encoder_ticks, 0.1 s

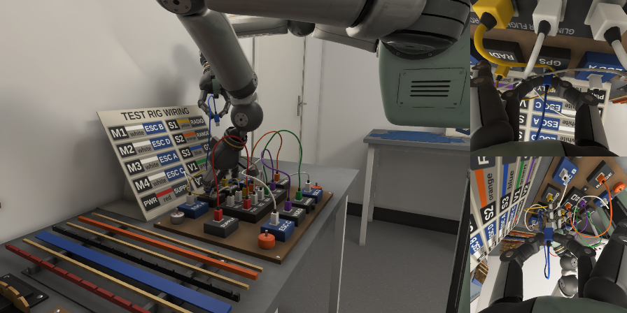R joints 110 4 -124 51 -72 67 -74, 599 -20 246, -35 40 -85, -83 -56 8, 10, tips 0 -15 146, 23 103 129, 0 13 145, -23 103 129. L joints 101 33 -125 123 -50 -38 81, 528 123 62, 53 -10 -84, 3 99 -10, 9, tips 0 13 143, 23 -92 138, 0 -14 145, -23 -93 137. Torso joints 720. Base. Camera 73 780 317, 49 -85 -21, -87 -50 0
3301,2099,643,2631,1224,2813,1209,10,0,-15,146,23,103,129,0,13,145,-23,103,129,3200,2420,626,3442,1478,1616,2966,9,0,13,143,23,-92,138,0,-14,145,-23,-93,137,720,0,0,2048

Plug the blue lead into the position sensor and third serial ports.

3301,2093,633,2623,1227,2823,1207,0,0,-1,140,23,103,129,0,-6,135,-23,103,129,3186,2417,621,3427,1492,1614,2951,0,0,-12,129,23,-86,142,0,25,120,-23,-89,140,720,0,0,2048
